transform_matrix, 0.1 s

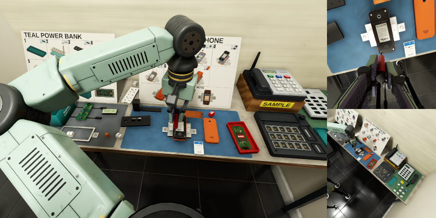R 583 -15 944, 0 0 -100, -27 -96 0, 13. Base. Head 4 45. Camera 237 5 1320, 70 5 -71, 6 -100 0
matrix: 0.963 -0.270 -0.001 0.583 -0.270 -0.963 -0.002 -0.015 -0.001 0.002 -1.000 0.944; gripper: 0.013
base: 0.000 0.000 0.000
head: 0.065 0.790

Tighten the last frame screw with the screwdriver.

matrix: 0.955 -0.298 0.000 0.583 -0.298 -0.955 -0.004 -0.015 0.001 0.003 -1.000 0.947; gripper: 0.000
